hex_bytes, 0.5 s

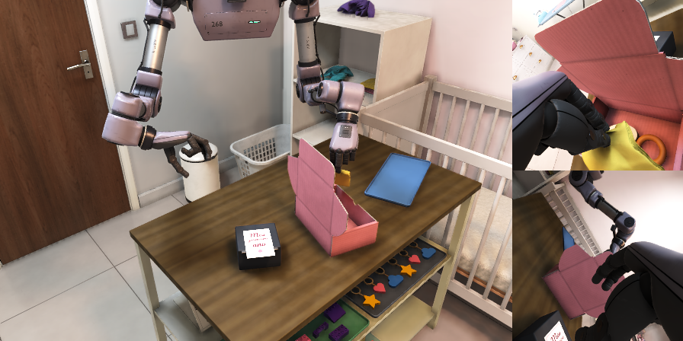R -182 582 999, 54 83 -17, 74 -38 55, 60, tips 15 9 125, 24 85 126, 5 84 125, -11 40 66, -27 38 60. L 225 658 1091, 1 100 1, 31 -1 95, 0, tips 15 -39 126, 21 -52 126, 5 -51 126, -12 -43 55, -28 -40 51. Base. Camera 1656, -1 52 85, 100 3 0

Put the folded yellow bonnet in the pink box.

8008008008008008005E880080080080080080080080080080080080080080080083077A97F81D8355CDFFF800800800800800800800800800800800800800800800800800800
